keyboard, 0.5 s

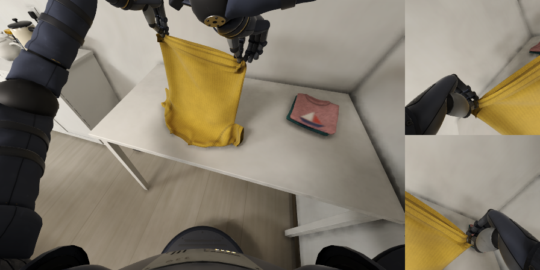R 105 191 424, 21 94 27, 57 -34 75, 0, tips 15 40 124, 22 52 126, 2 48 124, -12 47 122, -27 49 109. L -135 191 607, 21 94 27, -57 34 -75, 0, tips 16 -40 124, 22 -53 126, 2 -49 126, -12 -47 122, -27 -49 109. Base. Head 0 52. Camera 538, 0 78 62, 100 0 0

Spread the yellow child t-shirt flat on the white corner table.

R> d11 f18 w15 L> d12 f18 w15
